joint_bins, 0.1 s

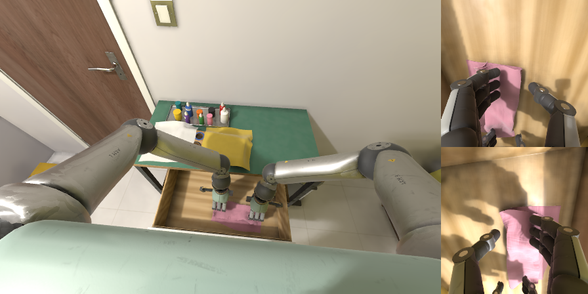R joints 64 27 -121 97 -50 -24 -20, 337 -144 652, -7 0 -100, -100 6 7, 51, tips 0 -35 145, 23 34 146, 0 34 147, -23 34 146. L joints 65 8 -122 83 -53 -17 -20, 365 24 650, -6 -1 -100, 99 -10 -6, 49, tips 0 34 145, 23 -33 146, 0 -33 147, -23 -33 147. Torso joints 776. Base. Head 5 56. Camera 126 6 1491, 55 5 -83, 9 -100 0

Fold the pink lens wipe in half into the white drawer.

127 127 128 126 129 128 127 104 128 128 128 128 128 128 128 128 128 128 128 128 127 127 127 126 129 128 127 99 128 128 128 128 128 128 128 128 128 128 128 128 128 128 128 128 128 128
